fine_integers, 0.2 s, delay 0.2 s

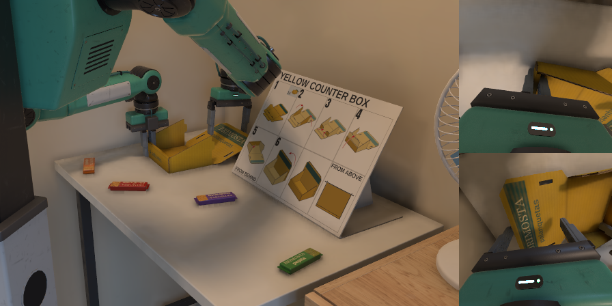R 734 -168 68, -7 8 -99, -71 69 10, 102. L 631 37 15, 1 -1 -100, 71 -70 1, 9. Base. Camera -785 -590 594, 90 25 -36, 27 -96 1
73406,-16788,6810,12066,-28623,-1482,10203,63060,3706,1495,28893,12124,68,914,0,0,0

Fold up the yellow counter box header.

69957,-13204,13807,11817,-27843,-3640,10040,62968,3665,814,28887,12144,10,630,-2,3,-1
